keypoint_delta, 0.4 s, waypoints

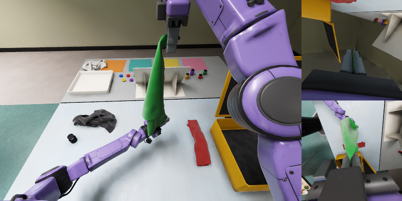R 61 181 401, 0 100 0, -6 0 100, 7. L 88 609 447, 82 0 57, -57 0 82, 7. Base. Head 9 46. Camera 791, 0 72 70, 100 0 0

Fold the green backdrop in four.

R501502500499499507500499493 L491498504511504487504504493 B500500500
